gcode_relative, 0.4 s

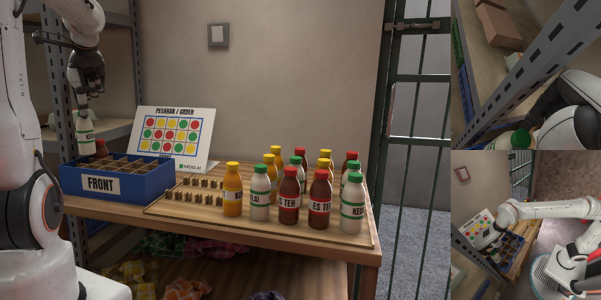R 501 362 244, 0 -1 -100, 59 81 0, 13, tips 21 42 176, 22 88 178, 9 63 89, -14 60 80, -31 60 72. Camera -200 -496 379, 86 45 -25, 46 -89 0

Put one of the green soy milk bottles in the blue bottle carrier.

G91 G1 X0.3 Y-0.2 Z-53.0 A0.2 B0.3 C0.0 S0.0
